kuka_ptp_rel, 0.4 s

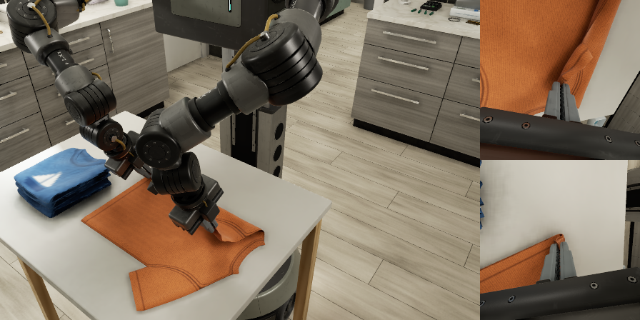R joints 78 2 -119 83 -61 23 87, 365 -43 31, -51 5 -86, -86 8 51, 4. L joints 84 21 -120 81 -70 18 55, 458 232 55, -39 3 -92, -92 8 39, 3. Torso joints 855. Base. Camera 986 640 702, -69 -43 -58, -53 85 0

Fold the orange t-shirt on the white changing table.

R: PTP_REL {A1 -0.97, A2 -1.81, A3 -1.43, A4 -5.93, A5 -0.85, A6 5.60, A7 -3.70}
R: GRIP(0.7)
L: PTP_REL {A1 -2.57, A2 -4.30, A3 -2.49, A4 -10.37, A5 -0.23, A6 4.58, A7 -5.58}
L: GRIP(1.4)
